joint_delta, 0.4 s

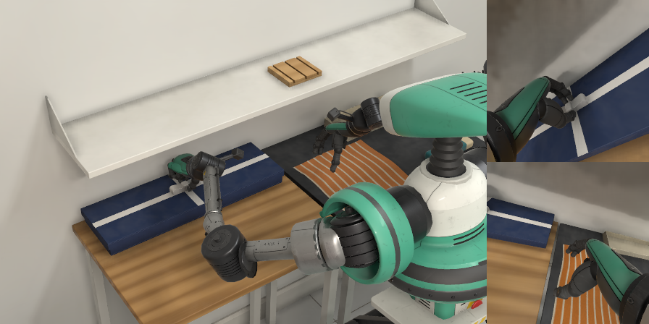R joints 114 49 -118 114 -122 52 -79, 534 -106 901, 0 34 -94, 97 -24 -9, 81, tips 15 -2 124, 24 95 125, 6 95 125, -10 40 66, -21 39 60. L joints 64 38 -58 74 32 -47 40, 712 234 846, 25 1 -97, -97 1 -25, 21, tips 14 -31 124, 24 -66 125, 6 -66 125, -10 -43 56, -22 -41 51. Torso joints 229. Base. Camera -701 983 2119, 67 -44 -60, -55 -83 0

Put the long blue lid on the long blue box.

R500500500499501499499499t500500500i500500500m500500500r500500499l500500500 L499494500491497499501502t500502500i500499500m500499500r500500500l501500500 B500500500
